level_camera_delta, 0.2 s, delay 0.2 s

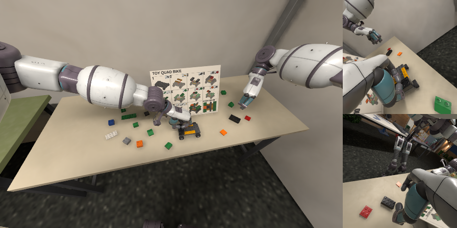R 417 479 463, 1 100 0, -62 1 -78, 26, tips 24 26 133, 25 90 135, 9 55 93. L 56 548 352, 6 100 1, -99 6 -14, 0, tips 24 -44 134, 28 -65 135, 9 -55 93. Base. Head 6 51. Camera 606, 0 77 63, 100 0 0

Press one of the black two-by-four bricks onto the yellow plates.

R500500500t500500500i500500500m499500500 L500513500500500500501t500493499i500500500m500500500 B500500500
